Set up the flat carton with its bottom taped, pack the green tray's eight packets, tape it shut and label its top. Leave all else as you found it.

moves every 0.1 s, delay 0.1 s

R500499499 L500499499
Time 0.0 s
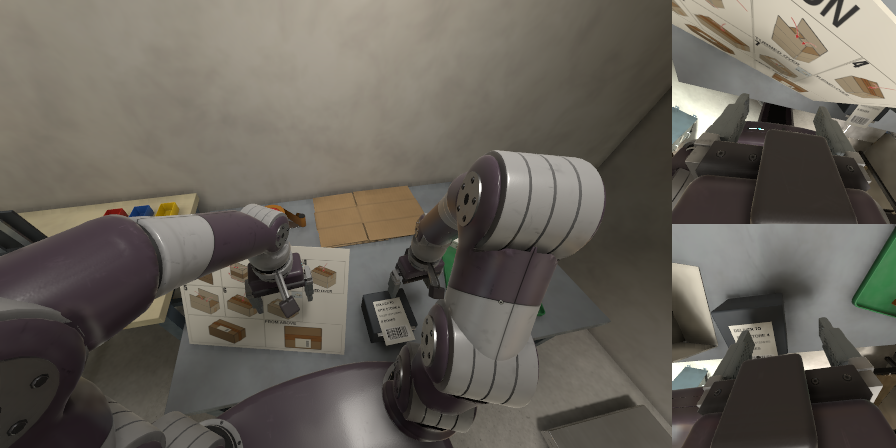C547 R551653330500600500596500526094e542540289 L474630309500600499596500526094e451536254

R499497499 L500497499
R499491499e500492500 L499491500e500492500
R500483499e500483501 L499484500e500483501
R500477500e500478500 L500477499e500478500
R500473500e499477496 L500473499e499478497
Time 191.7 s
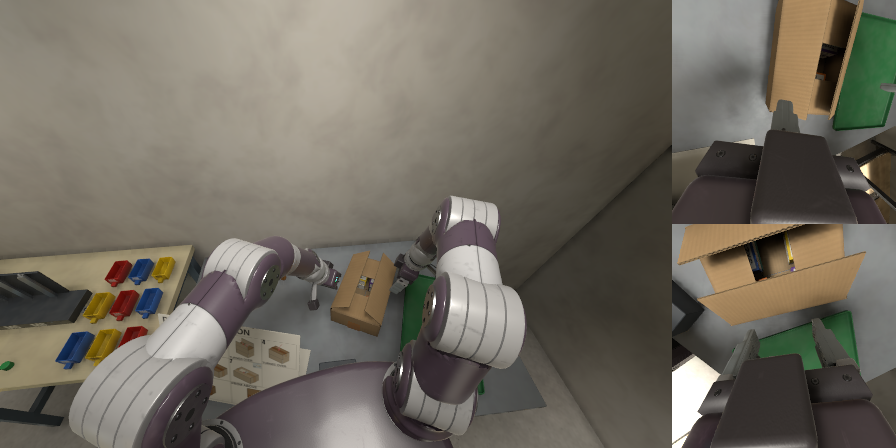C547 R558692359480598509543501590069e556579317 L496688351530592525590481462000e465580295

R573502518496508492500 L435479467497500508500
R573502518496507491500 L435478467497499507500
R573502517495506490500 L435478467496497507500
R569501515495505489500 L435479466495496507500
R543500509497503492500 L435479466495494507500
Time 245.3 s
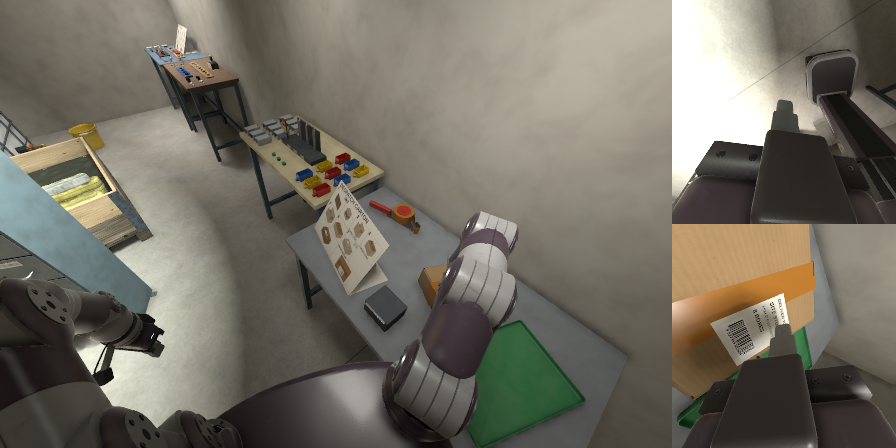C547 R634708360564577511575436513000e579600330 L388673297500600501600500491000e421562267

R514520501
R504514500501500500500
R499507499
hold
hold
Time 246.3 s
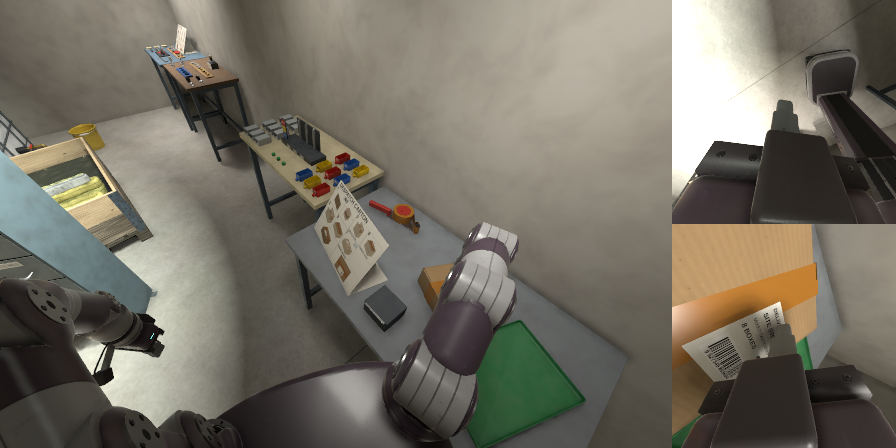C547 R636712360563577511575436513000e581606329 L388673297500600500600500491000e420562267

R476498495
R488504497
R496510498
R500512499
R500508499
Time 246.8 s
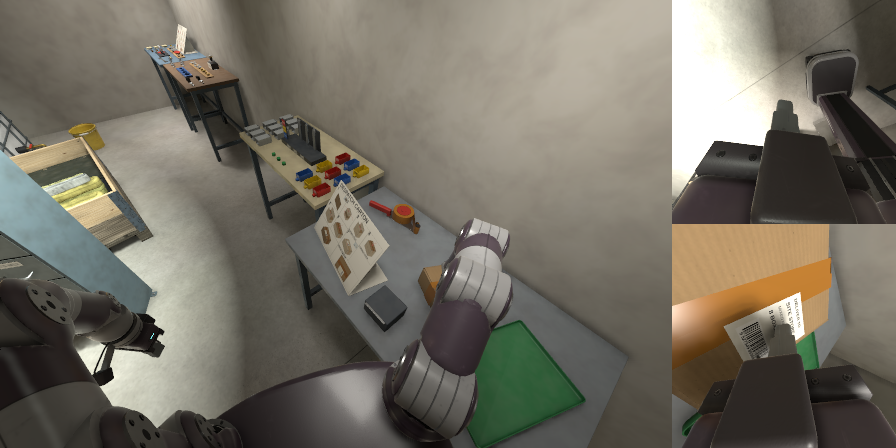C547 R630715359563577511576436513000e578606331 L388673297500600501600500491000e421562267

R499502499
R499496499
R497489498e496490496
R484487496
R471492493
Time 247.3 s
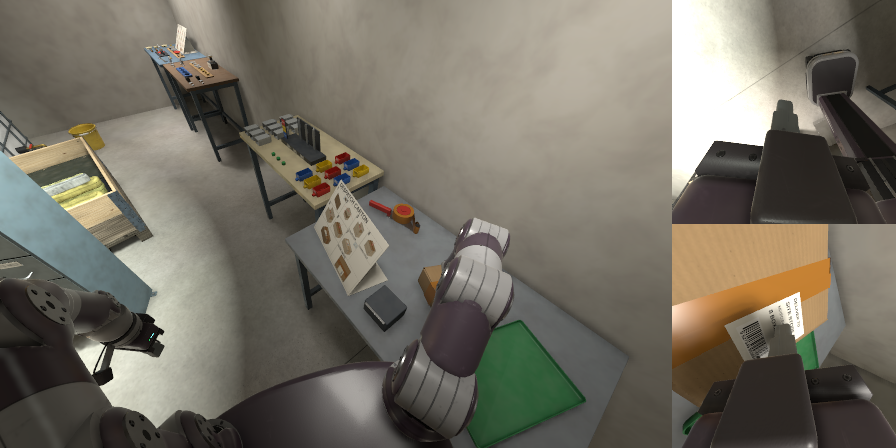C547 R629712359563576511575436513000e577605330 L388673297500600500600500491000e421561267

R476499494
R488505497
R497510499
R500512499
R500507499
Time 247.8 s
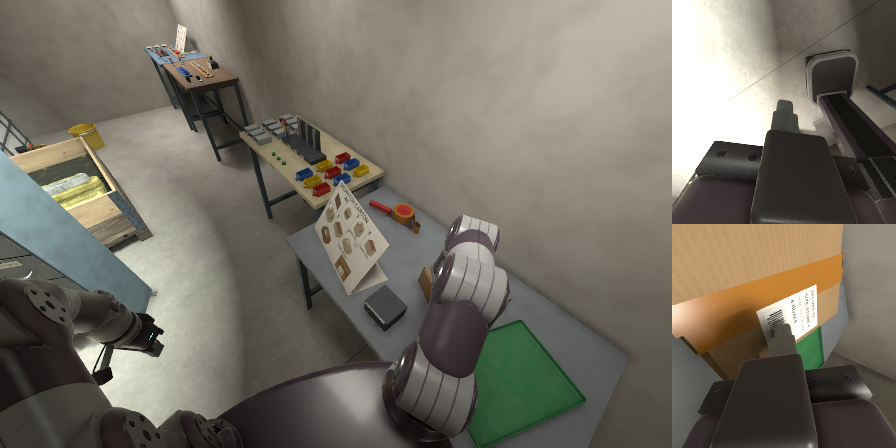C547 R621714357563577511575436513000e572604331 L388673297500600501600500491000e421561267

R500502499500500500500
R500496499
R500489499
R500489499
hold
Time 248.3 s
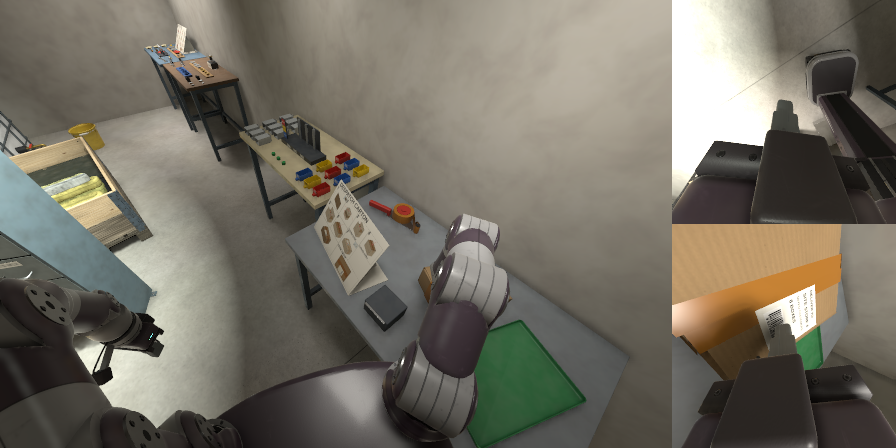C547 R621712357564576511575436513000e572603331 L388673297500600500600500491000e421561266

hold
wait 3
R500499500
hold
hold
hold
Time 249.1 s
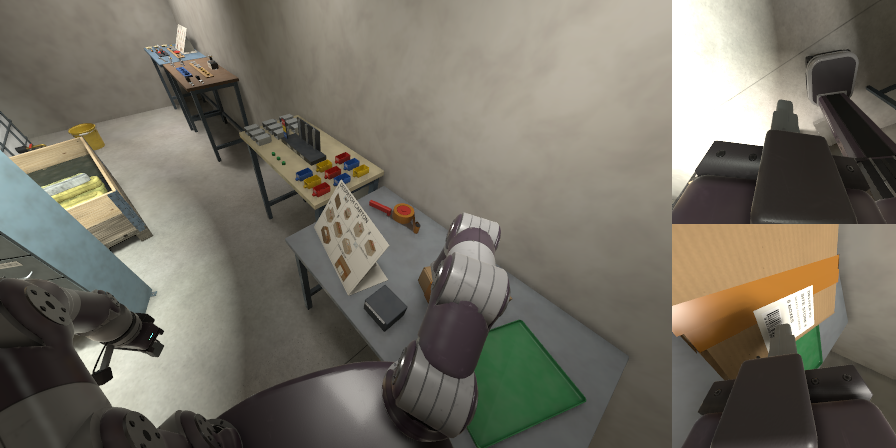C547 R621711358563577511575436513000e572602331 L388673297500600501600500491000e421561267

R507477501500500500516 L500500499500500500540
R517456504500500500540 L500499499500500500540
R530450508500500500540 L499499498500500500540
R541454510500500500540 L499499498500500500540
R546456512500501500540 L500500499500500500540
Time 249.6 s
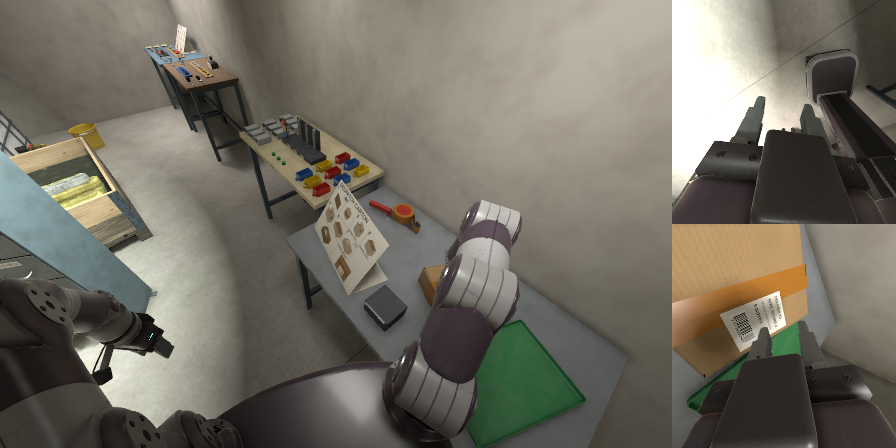C547 R630695360563577511575436513054e575591329 L388673297500600500600500491066e421561267

R544459512500500500525 L501500500500500500514
R527474507
R509489502
hold
hold
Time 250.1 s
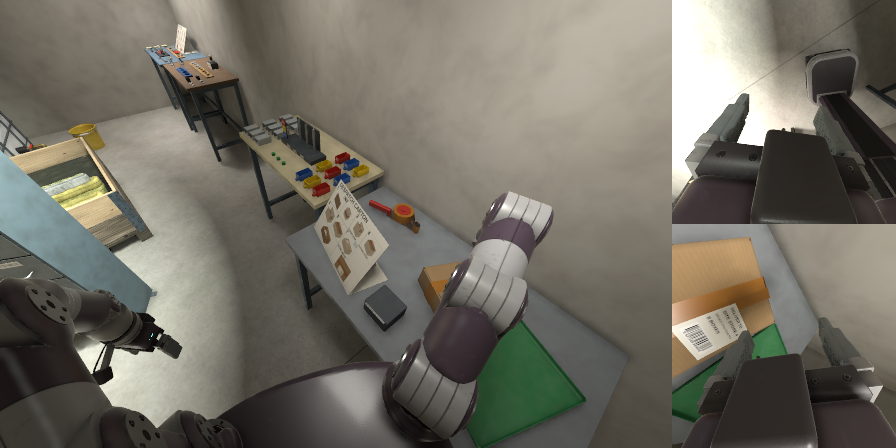C547 R645682364563577511576436513094e581583325 L388673297500600500600500491094e421561267

L499499498
hold
hold
hold
hold
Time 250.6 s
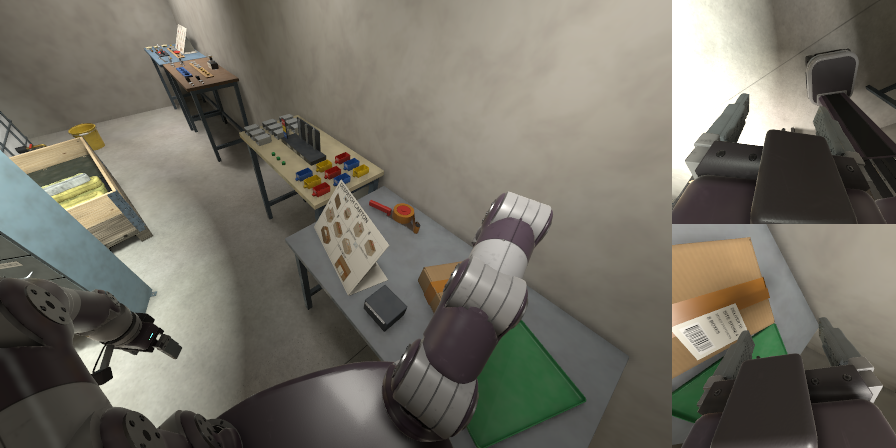C547 R645682364563577511575436513094e581583325 L388673297500600500600500491094e421561267

L499500499
hold
hold
hold
hold
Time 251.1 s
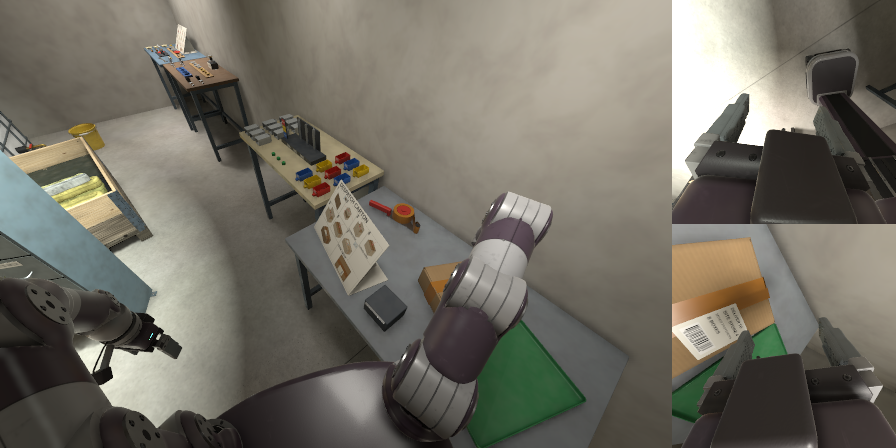C547 R645682364563577511575436513094e581583325 L388673297500600500600500491094e421561267

done
